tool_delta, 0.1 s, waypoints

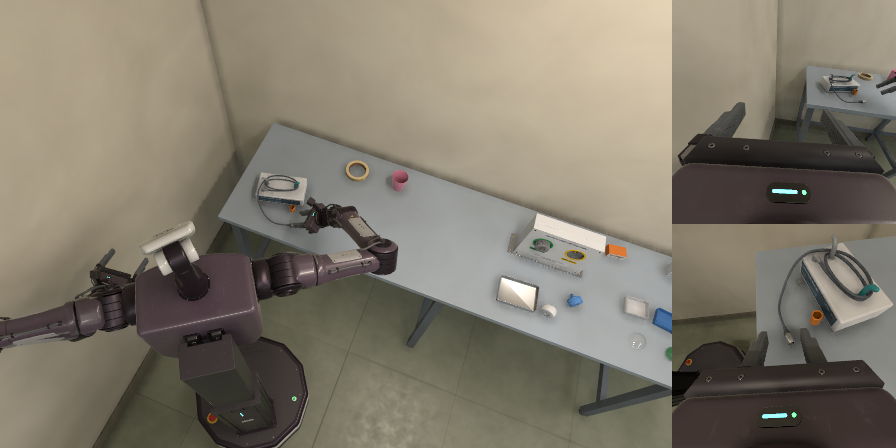R -75 1632 914, -67 67 31, 40 -2 92, 46. L -636 1484 671, 24 26 94, 97 1 -26, 110. Base. Camera 1735, 4 88 48, 100 -4 0

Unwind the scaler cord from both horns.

R487509497500495504500 L500500500499500500500 B500500500
